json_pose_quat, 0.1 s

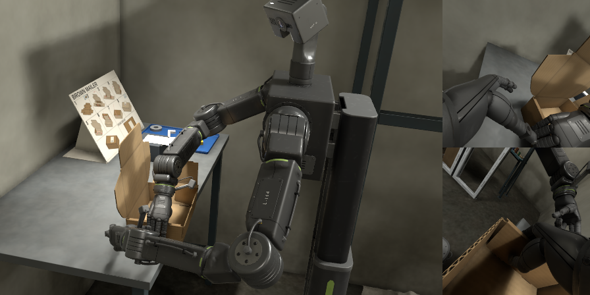R 388 108 895, 0 0 -100, -6 100 0, 12, tips 13 30 102, 17 54 104, 3 54 104, -11 54 102, -23 73 92. L 455 204 965, -7 -92 -38, -98 -1 20, 81, tips 12 11 103, 20 -89 104, 6 -89 106, -9 -34 56, -18 -33 50. Base. Camera 81 1271 1699, 12 -91 -39, -98 -16 7
{"right": {"position": [0.388, 0.108, 0.895], "rotation": [0.002, -0.029, 1.000, 0.000], "gripper": 0.012, "thumb": [0.013, 0.030, 0.102], "index": [0.017, 0.054, 0.104], "middle": [0.003, 0.054, 0.104], "ring": [-0.011, 0.054, 0.102], "little": [-0.023, 0.073, 0.092]}, "left": {"position": [0.455, 0.204, 0.965], "rotation": [0.445, 0.627, -0.546, 0.332], "gripper": 0.081, "thumb": [0.012, 0.011, 0.103], "index": [0.020, -0.089, 0.104], "middle": [0.006, -0.089, 0.106], "ring": [-0.009, -0.034, 0.056], "little": [-0.018, -0.033, 0.050]}, "base": [0.000, 0.000, 0.000]}

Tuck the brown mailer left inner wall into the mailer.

{"right": {"position": [0.387, 0.112, 0.891], "rotation": [0.000, -0.029, 1.000, 0.001], "gripper": 0.000, "thumb": [0.017, 0.056, 0.089], "index": [0.016, 0.038, 0.099], "middle": [0.004, 0.048, 0.102], "ring": [-0.011, 0.052, 0.101], "little": [-0.023, 0.074, 0.092]}, "left": {"position": [0.455, 0.205, 0.965], "rotation": [0.446, 0.627, -0.546, 0.332], "middle": [0.005, -0.089, 0.105], "little": [-0.018, -0.033, 0.049]}}
